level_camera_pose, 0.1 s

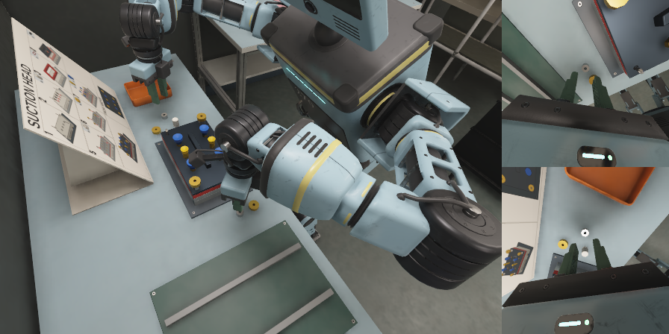R -234 505 637, 0 100 0, 42 0 91, 29. L 8 518 307, 1 100 0, 28 0 96, 29. Base. Camera 589, 5 79 61, 100 -6 0
R441626409500600500542500591029 L502629327501600500528500596029 B500500500

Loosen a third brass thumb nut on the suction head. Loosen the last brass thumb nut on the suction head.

R443622408500600500577500564029 L501625327501600499562500579029
